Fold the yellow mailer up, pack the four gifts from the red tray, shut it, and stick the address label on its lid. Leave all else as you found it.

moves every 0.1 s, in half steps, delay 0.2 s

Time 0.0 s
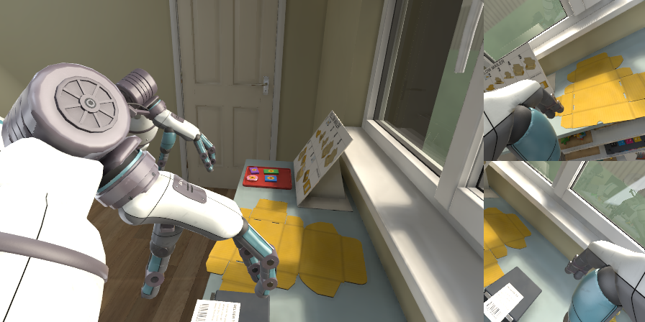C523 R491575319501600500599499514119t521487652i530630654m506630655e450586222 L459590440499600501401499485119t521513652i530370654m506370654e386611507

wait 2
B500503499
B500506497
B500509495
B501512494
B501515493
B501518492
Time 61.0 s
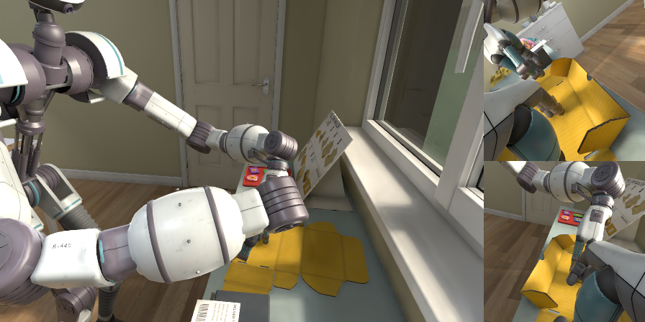C523 R506620394472595510530498595035t522520640i523597643m509554593e413585334 L519636437501600498526502597119t521512652i529377656m504367653e457601544

R529492480500516472500t501499501 Lt501483504i500505501m501507502
R529490480500514472500 Lt501480504i500507502m501508502
R528490479501514470500 Lt501483504i500507502
R540508473502518476500 Lt500486503i501505501m502507502
R558538465504524485500 Lt500488503i501504501m502506502
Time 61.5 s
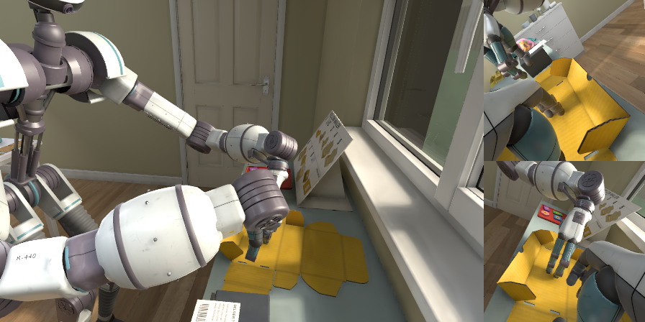C523 R514616389498599512540490591036t523519642i523597643m509554593e404587328 L519636437501600498526501597119t521511653i529377655m504367653e457601544

R576562459508528494500 Lt501489503i501502501
R581570455509530495500 Lt501489503
R565568465507524495500
R535560482503514497500e500516513 Lt500491502i500501500
R513554500 Lt500492502m501505502
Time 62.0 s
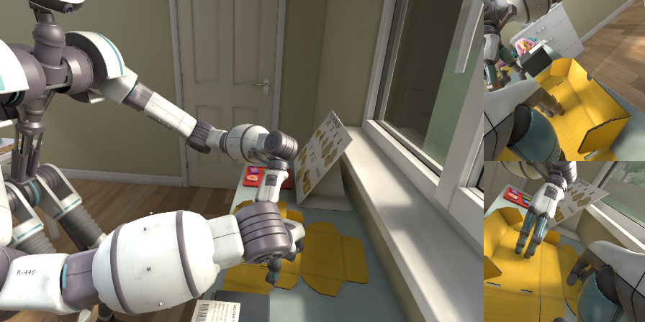C523 R529626380511598516558480579036t523519642i523597643m509554593e402592331 L519636437501600498525502597119t521511652i530377656m505367653e457601544

R506546505 Lt500493502i500501500m501504502
R507536511 Lt500494502i501500500
R509520518 Lt500495501i500499500m501503501
R509516523 Lt500492503i500501501m501504502
R511514527 Lt501490503i500503501m501505502
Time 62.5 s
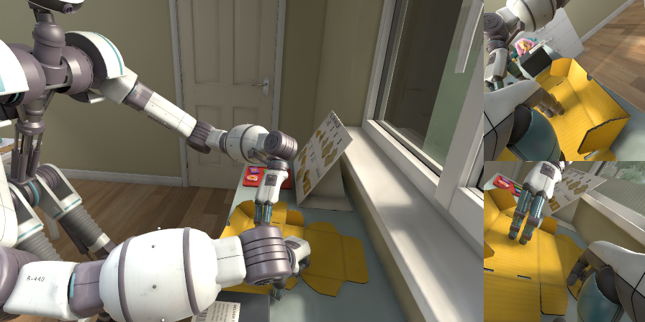C523 R532635380513598516560479577036t522519641i523597643m509554593e402595334 L519636437501600498526502597119t521512652i529376655m504367653e457601544

R511514522 Lt501492502i501501500m502504502
Lt501492502i501501500
Rt503501500 Lt501490503i501502501m502505502
Lt501492503i500501501m502504502
Lt501494502i501500500
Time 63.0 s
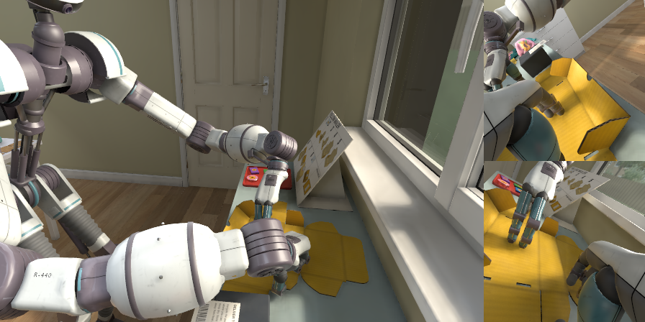C523 R533635383513598515560480577038t521517642i523597643m509554593e404595335 L518636437501600498526501597119t521512652i529376655m504367653e457601544

R506514508503500500500 Lt501493502i500501500
R506506505t504502500 Lt501490503i500502501m501505502
R506496502 Lt501491502i501500500
R505488504t504503500 Lt501491502
R505482507 Lt501492502m501504501
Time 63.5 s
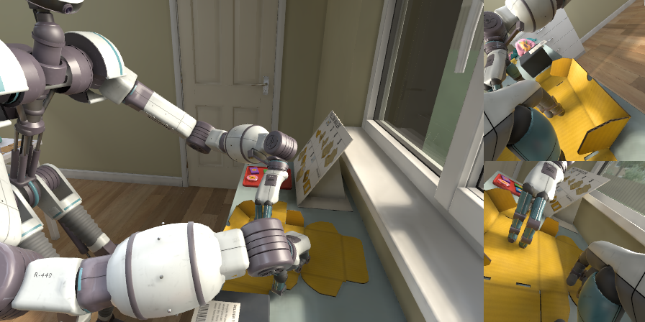C523 R533634383513598515560480578038t522517642i523597643m509554593e404595335 L518636437501600498526502597119t521512652i529377656m504368653e457601544

R507482511
R509482515t503504499 Lt500493502i501500500m501504502
R509482520 Lt500495502i500499500m501503502
R510482526
R511486530 Lt500496501i500498500
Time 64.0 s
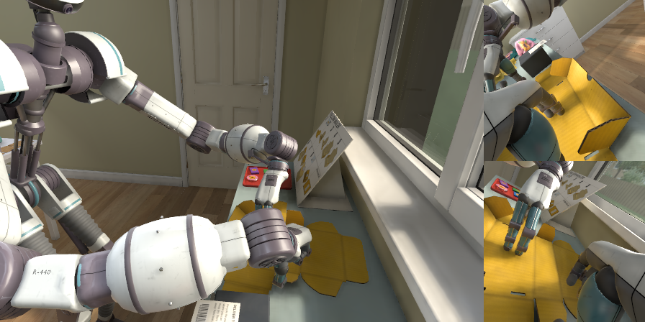C523 R533629384513598516560480577038t522517643i523597643m509554593e404594334 L519636437501600498526501597119t521513652i530376655m504367652e457601544

R511494527t504505498 Lt500493502i501500500
R502514494 Lt501489503i500503501m502505502
R495534459 Lt501483504i500506501m502507502
R494534456 Lt501481504i500508502m502508502
R499516479t500499500 Lt501485503i500506501m502507502
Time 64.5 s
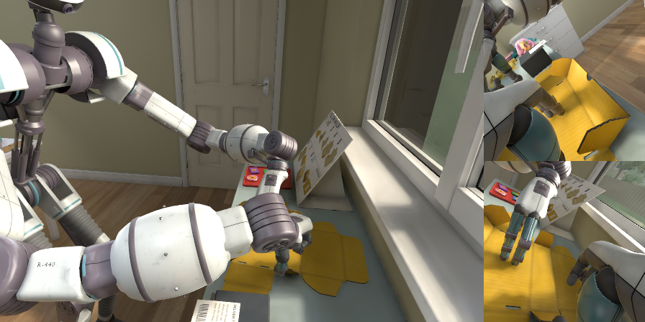C523 R533625386513598515560480578034t524521641i523597643m509554593e406592335 L519636437501600498525502597119t521512652i529376655m504367653e457601544

Rt498497501 Lt501488503i500504501m501506502
Rt497497501 Lt501489503i500502501
Lt501491502i501500500m501505502
R504518495e497498497
R503540490e493504499
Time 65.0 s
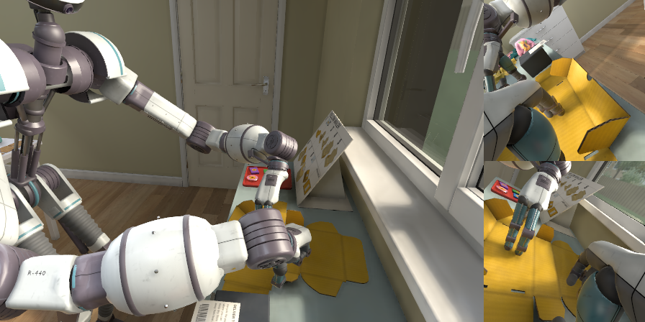C523 R532628382513598516560479577036t524519642i523597643m509554593e403594333 L519636437501600498526501597119t521511653i529377656m504367653e457601544

R504546495 Lt500493503
R510534516 Lt500495502i500501500m501504502
R515510533 Lt500495502i500499500
R515494538 Lt500495502m501503502
R513484534
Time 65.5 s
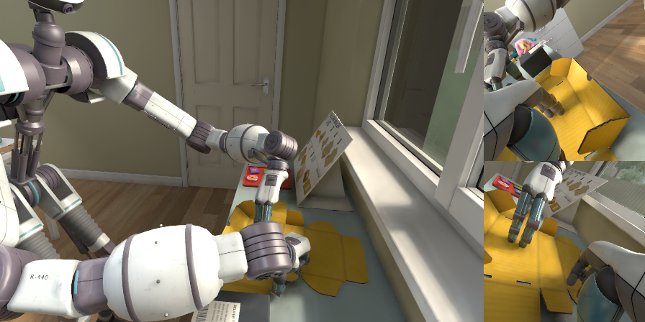C523 R533634383513598517560479577036t523519642i523597643m509554593e403595334 L519636437501600498526502597119t521512652i529376655m504367653e457601544

R511480530 Lt501492502i500502500m502505501
R513482531 Lt501493502i500501500
R514484537 Lt500494502m502504502
R515490541 Lt500495502
R517498542 Li501499500m501503502
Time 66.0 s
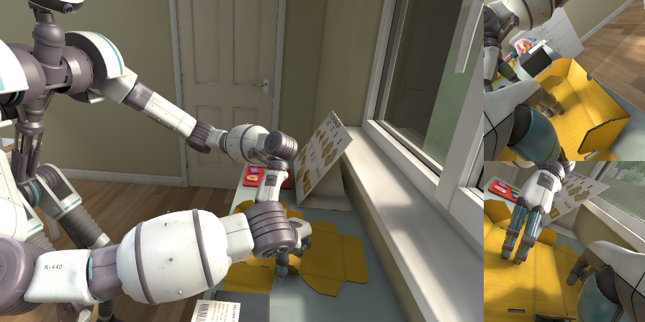C523 R535629392513598516560479577037t522518642i523597643m509554593e406594337 L519636437501600498526502597119t521512652i529376655m504367652e457601544

R517510542 Lt500496501
R515520538t500502500
R512530536 Lt501493502i500501501m501504502
R511536530 Lt501489503i500504501m501506502
R511534522 Lt501491503i500502501m501505502
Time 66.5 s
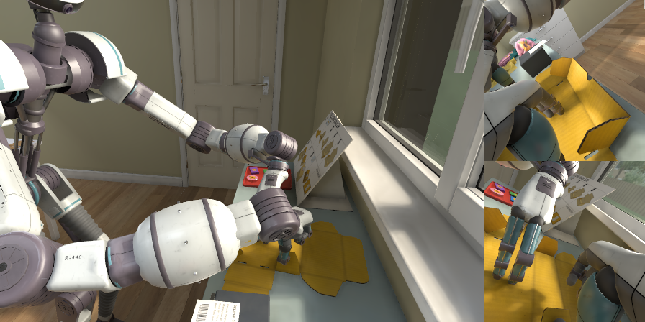C523 R537629402513598516560479577037t522518642i523597643m509554593e411595341 L519636437501600498526501597119t521512652i530376655m504367653e457601544

R508522509
R503504490t501500500 Lt501486503i500504501m502506502
R499482470 Lt501488503i500504501
R497474456499494504500t502503494i501497494 Lt501490503i500503501m502505502
R496488458497482513500t502506492i502493492 Lt501491503i500502501
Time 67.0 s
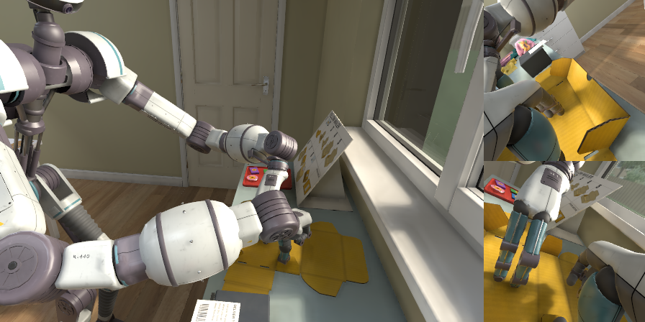C523 R538632405513598516560480577035t522520642i523597643m509554593e412597344 L519636437501600498526501597119t521512652i529376655m504367653e457601544

R497512466496472520500t501509493i502491493 Lt500493502i500501500m501504502
R500518472497468523500t501510496i502490497
R499518473495468525500t500508499i501490500
R499518470492468525500i501490500
R499518470492468525500t500503500i501495500 Lt501493502
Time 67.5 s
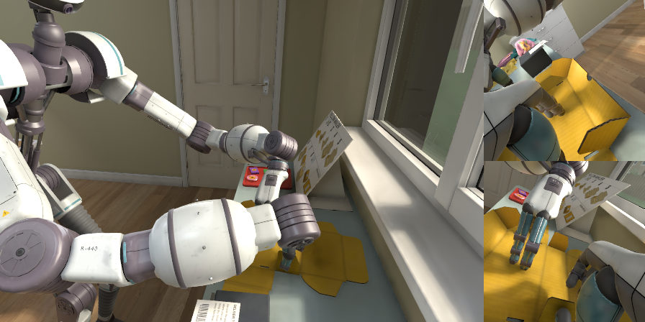C523 R535631396498599514546488588019t524530633i525586635m509554593e417590344 L519636437501600498526502597119t521512652i529378656m504367653e457601544

R497518472492468525500t500505500i501495500
R499514479495476519500t500501500i500499500
R502508488497486510500t500500498i500495498m500500499 Lt501490503i500501501m502505502
R504504495498496506500t500498500i500499500m500500501 Lt501488503
Rt500502500 Li500503501
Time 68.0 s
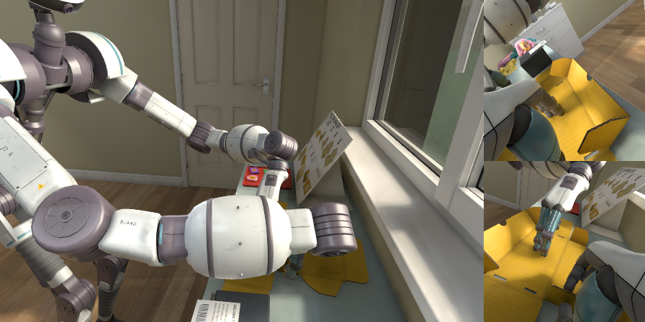C523 R533634389478597507525499597009t524536633i526577635m509554593e432580353 L519636437501600498526502597119t521512652i529378656m504367653e457601544

Rt500504501i500497501m500500501 Lt500490503i500502501
Rt500505500i500495500 Lt500493502i500501500m501504501
Rt500505500 Lt500494502
Rt500504500i501495500 Lt501494502i501499500
Rt500504500i501495500 Lt501491502i501500500
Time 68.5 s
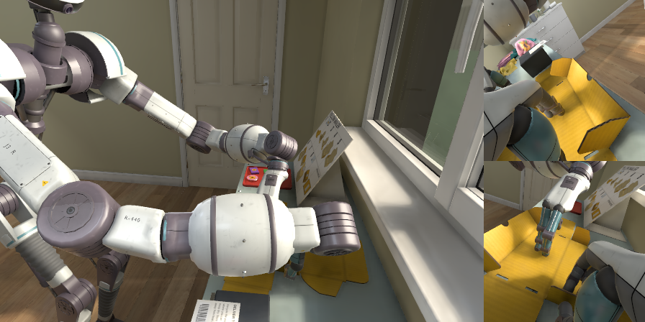C523 R532633389477597506524500597004t524539633i527572635m509554593e433578354 L519636437501600498526502597119t521512652i529378656m504367653e457601544

Rt500504500i501495500 Lt501486503i500503501m502506502
Rt500504500i500496500
Rt500504500 Lt501484504i500505501
Rt500501499 Lt501488503i500503501m501506502
Rt501506496i501494496m500500497 Lt501491502i501501500m501505502
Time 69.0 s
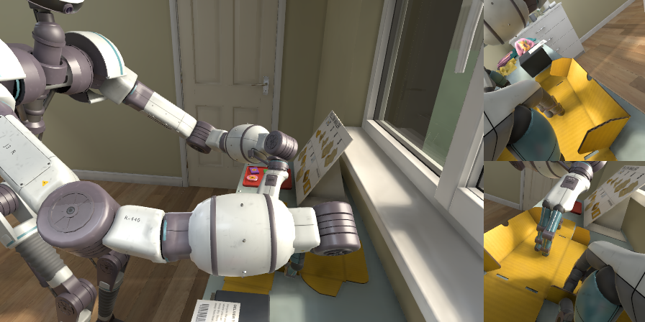C523 R532633389477597506524500597000t524544634i528566636m509554593e433578354 L519636437501600498526501597119t521512652i529377656m504367652e457601544

Rt502511494i503489493m500499496 Lt501493502i501500500m501504502
Rt502514493i503486491m500499496 Lt501494502
Rm500500496 Lt500495502i500499500
Ri498486491m500500496 Lt500496501m501503502
Rm500500496 Lt500494502i500501500m501504502
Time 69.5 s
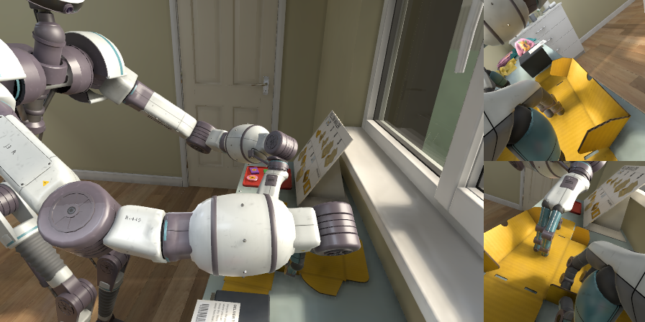C523 R533633390477597506524500597000t525547632i531565635m509553589e433578355 L519636437501600498526501597119t521512652i530376655m504367653e457601544

R504504495498500496500m500500496e490500484 Lt501493502
R497498497496500486500m500500496e469510462 Lt501494502
R490494500495500478500 Lt501492502i500502501m502505502
R484492500493500474500m500500496 Lt501494502i500501501m501504502
R483494502494498472500 Lt500495501
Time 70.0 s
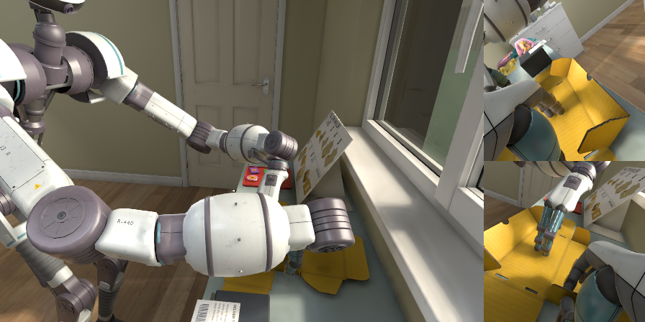C523 R532633390483598504524500597000t524547632i529565635m509554583e431579351 L519636437501600498526501597119t521512652i529375655m504367653e457601544

R482494503493498474500 Li500499500
R481496505495500475500m500502499 Lt501495502i500499500
R479496506495500475500
R478500505496500473500
R478502508494498472500
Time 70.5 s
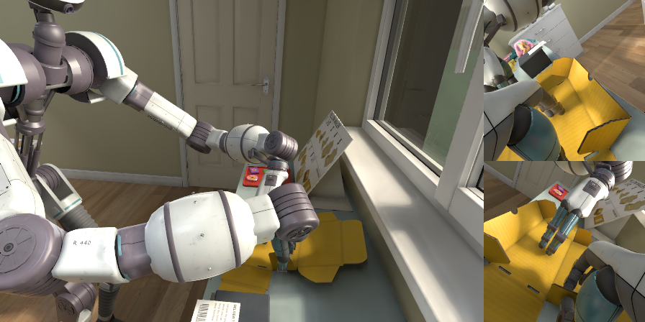C523 R528631390506600498525501597000t523547633i529565636m509555579e417586339 L518636437501600498527502596119t520511652i530376655m506367653e457601544

R478506508493498474500
R477510509493498474500
R477514509495500475500
R477518509495498475500
R478522508495498475500
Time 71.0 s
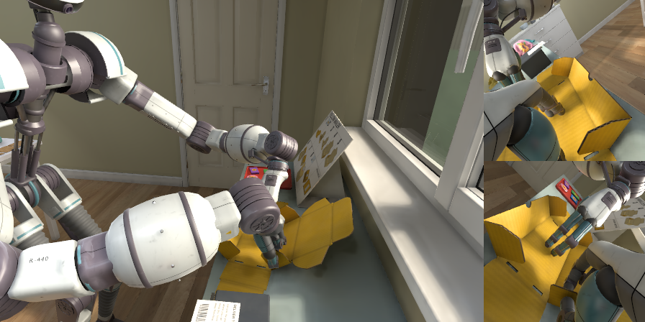C523 R524629391530595492525500597000t523547632i529565636m509556579e403591331 L518636437501600498527502596119t520511652i530377656m506367653e457601544

R481526508493498474500e445518478
R481530508492500475500
R484532507492500475500
R488532505495498481500t504513495i502486491
R496528502498498490500t503514494
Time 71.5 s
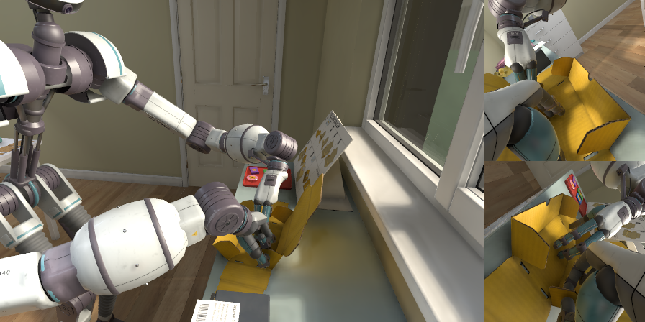C523 R519630392551585487525500597000t523546632i529565635m509556579e390595325 L518636437501600498527502596119t519511652i530376656m506367653e457601544

hold
hold
R502524501496500492500
R499526502492500481500
R495528503492500475500
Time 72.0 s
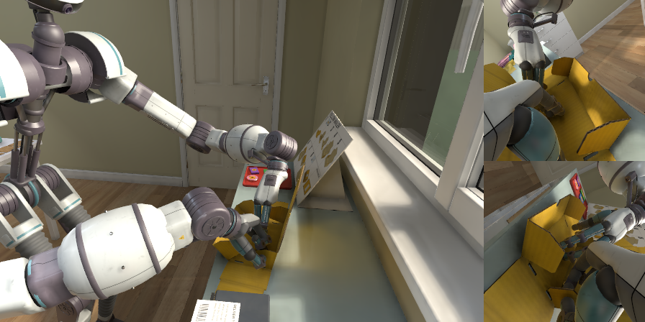C523 R518631392558580486524500597000t523546632i529565635m509556579e385597324 L518636437501600498527502596119t519511652i530376656m506367653e457601544

R497528503493498476500
R499526502494498485500
hold
hold
R507518501
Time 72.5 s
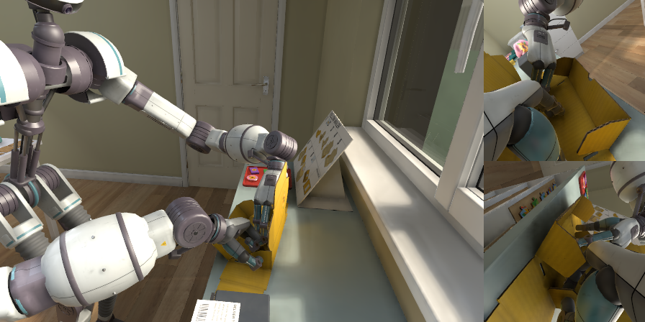C523 R516632393571568482524501597000t523546632i529565635m509556579e376601324 L518636437501600498527502596119t519511652i530376656m506367653e457601544

R507518501500500503500
hold
Rt503511495i502489493
Rt501504499i500496498
Rt501500500i501500500
Rt500499500i500501500
hold
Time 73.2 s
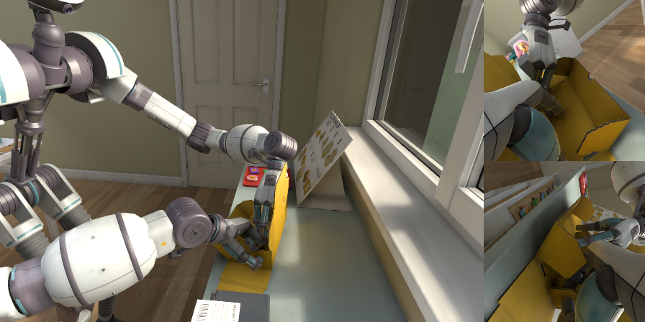C523 R516632393571568482524500597000t522546632i528565635m509556579e376601324 L518636437501600498527502596119t519511652i530376656m506367653e457601544

Rt500499500i500501500
Rt500497500i500503500
Rt501493500i500509500m500499504
Rt502488502i499513500m500499505
Rt502487502i498513500m500499513
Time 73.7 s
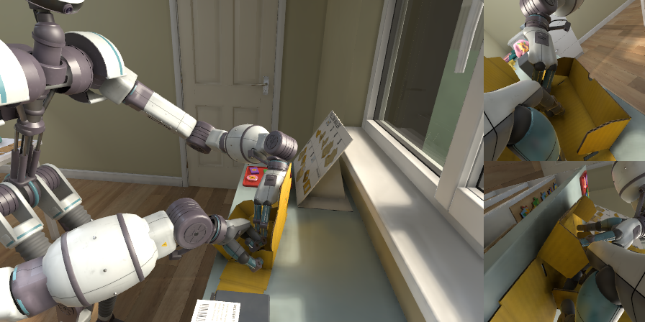C523 R517633393571568482524501597000t522543632i528568635m509556578e376601324 L518636437501600498527502596119t519511652i530376656m506367653e457601544

Rt501489502i497512500m500499511
Rt500490501i498511500m500500511
Rt498490506i498511501m500501510
Rt497489512i498511507m500501511
Rt498493510i498508508m499502512
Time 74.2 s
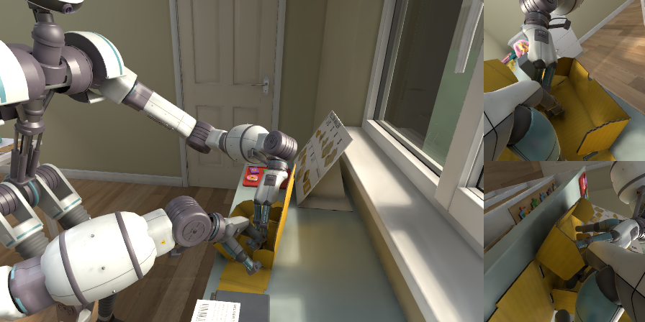C523 R516632394571568482524500597024t524525635i525587635m509554586e376601324 L518636437501600498527502596119t519511652i530376655m506367653e457601544

Rt499497504m499503513
R512522492m499503513
R506498487t498498504i498504507
R498472483t500495508i499506511m500501509 L505538504
R493456484501502511500t497491507m500499505 L507502511
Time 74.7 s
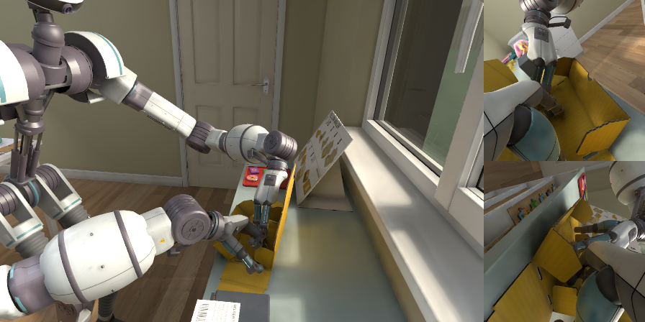C523 R515631394572567482524500597039t521517645i523597644m508556596e376601324 L518636437501600498527502596119t519511652i530376655m505366653e457601544

R485450487501504521500t501490504i500508504m500497501 L508462519t502496501m500504501
R482452488500506526500t499489501i500511501m500497493 L507438524498488509500t502506498i500491496m500497497
R478456492501506527500t500489500i500514500 L500434518493476515500t499523489i500477488m500482488
R478464495501506527500t503488500i500511500m501499493 L494454516489468520500t499533480i500466477m500471479e489498530
R483470496500506528500t502489500i500508501m500501495 L497462516488468521500t503529480i500473478m500478483
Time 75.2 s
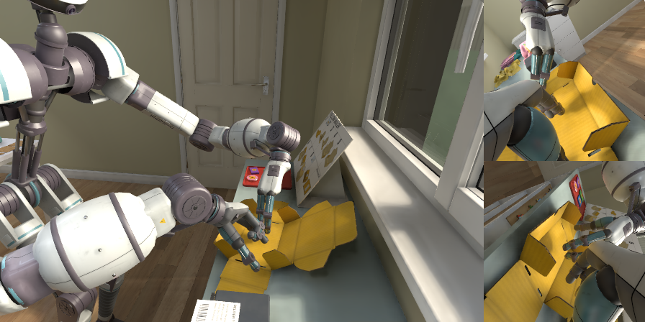C523 R512620390561577480527504596059t520503653i521612654m508554600e378594319 L519627440497600498522503598119t521511652i530374655m506367652e459599546

R487480497501504530500t501489499i500508500 L499470517488468521500t501517486m500487489
R490484500501504530500i500509498m500501498 L500474518488468521500t499506494i500494494
R492488504501506530500t500496499i500506498 L498478519488468521500t499502497m500498498
R494492511501506527500 L495480519488468521500
R493498521501506527500 L496488520488468521500
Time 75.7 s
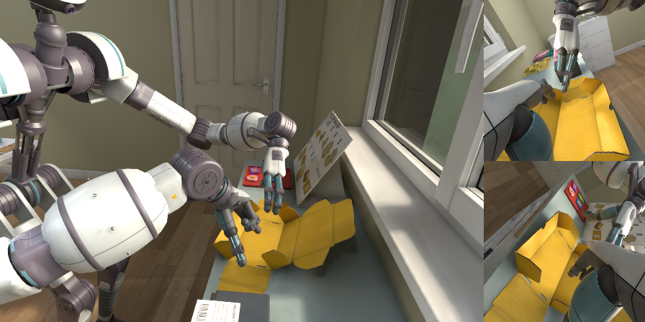C523 R507614389541589479529509595082t521487652i521627654m508554593e386588318 L518618444482597485492514599119t521544631i530341631m506340632e455599554

R494500529500506528500 L498494522486468520500
R499504523500506528500 L499500523486468520500
R503510515501506527500 L501506527489468520500
R505520507501506527500 L506508534489468520500
R505528504501506527500 L508512535488468518500
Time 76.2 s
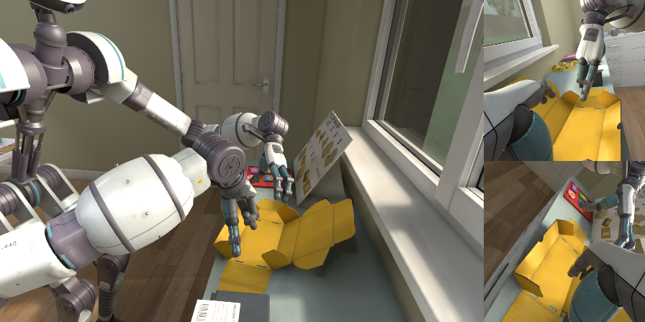C523 R505614394518596478531516594083t521486652i521626654m508554593e398586323 L517615448472590468462520590119t521545630i530341631m506340631e447604561

R509534502501504527500 L511514537486468520500
R509540502500504526500 L513516534488468521500
R506548505498504519500 L514518527488468521500
R502554504492502509500 L513520519489468520500
R500550503 L511520512488468518500
